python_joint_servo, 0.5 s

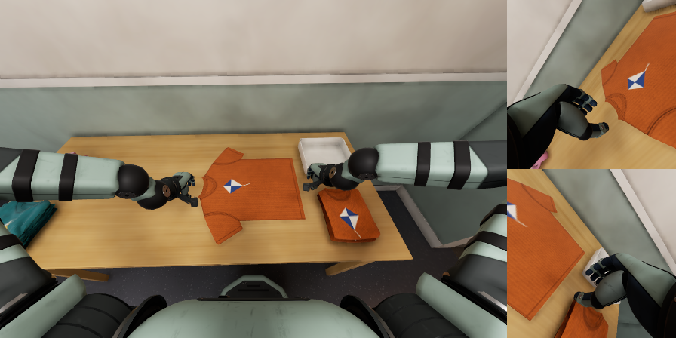R joints 130 44 40 128 47 26 -18, 467 -216 216, 2 1 -100, 100 2 2, 35, tips 13 16 105, 18 63 106, 3 63 105, -10 63 102. L joints 138 44 27 138 39 36 -16, 435 223 215, 10 1 -100, -100 1 -10, 34, tips 13 -16 104, 17 -63 105, 3 -63 105, -10 -63 102. Torso joints 808. Base. Head 0 52. Camera 121 -5 735, 62 0 -79, 0 -100 0
right.servo_j([2.277, 0.775, 0.692, 2.235, 0.812, 0.447, -0.321])
right.gripper.move(0.035)
right.move_thumb(0.013, 0.016, 0.105)
right.move_index(0.018, 0.063, 0.106)
right.move_middle(0.003, 0.063, 0.105)
right.move_ring(-0.010, 0.063, 0.102)
left.servo_j([2.412, 0.760, 0.474, 2.410, 0.687, 0.623, -0.281])
left.gripper.move(0.034)
left.move_thumb(0.013, -0.016, 0.104)
left.move_index(0.017, -0.063, 0.105)
left.move_middle(0.003, -0.063, 0.105)
left.move_ring(-0.010, -0.063, 0.102)
torso.move(0.808)
base.move(0.000, 0.000, 0.000)
head.move(0.000, 0.908)

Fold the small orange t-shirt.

right.servo_j([2.287, 0.783, 0.690, 2.253, 0.819, 0.455, -0.315])
right.move_index(0.018, 0.063, 0.105)
right.move_middle(0.003, 0.064, 0.105)
left.servo_j([2.422, 0.759, 0.473, 2.427, 0.696, 0.632, -0.266])
left.move_index(0.017, -0.064, 0.106)
base.move(0.023, 0.011, 0.024)
